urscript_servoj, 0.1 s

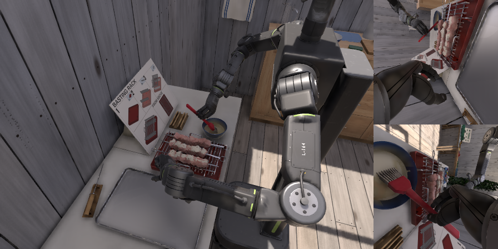R joints 50 46 -90 123 30 -29 -36, 394 2 127, 67 26 -69, -39 92 -3, 13, tips 13 24 105, 18 50 105, 4 50 105, -11 49 102, -23 46 92. L joints -29 64 22 104 113 -51 -120, 442 406 188, 70 0 -71, 0 100 0, 38, tips 13 -14 105, 20 -65 105, 6 -65 105, -8 -34 55, -18 -33 50. Torso joints 861. Base. Camera 207 840 858, 21 -70 -68, -95 -30 1
servoj([0.8812, 0.7942, -1.5776, 2.1536, 0.5182, -0.5143, -0.6214]) # right
rq_move(214) # right
set_thumb([0.013, 0.024, 0.105]) # right
set_index([0.018, 0.050, 0.105]) # right
set_middle([0.004, 0.050, 0.105]) # right
set_ring([-0.011, 0.049, 0.102]) # right
set_little([-0.023, 0.046, 0.092]) # right
servoj([-0.4993, 1.1256, 0.3839, 1.8118, 1.9657, -0.8965, -2.1002]) # left
rq_move(135) # left
set_thumb([0.013, -0.014, 0.105]) # left
set_index([0.020, -0.065, 0.105]) # left
set_middle([0.006, -0.065, 0.105]) # left
set_ring([-0.008, -0.034, 0.055]) # left
set_little([-0.018, -0.033, 0.050]) # left
set_torso([0.861])
set_base([0.000, 0.000, 0.0000])

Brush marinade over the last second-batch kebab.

servoj([0.8865, 0.7837, -1.5826, 2.1316, 0.5258, -0.5039, -0.6281]) # right
rq_move(254) # right
set_thumb([0.013, 0.040, 0.099]) # right
set_index([0.017, 0.041, 0.102]) # right
set_middle([0.004, 0.044, 0.102]) # right
set_ring([-0.011, 0.047, 0.101]) # right
set_thumb([0.013, -0.015, 0.105]) # left
set_little([-0.018, -0.033, 0.049]) # left
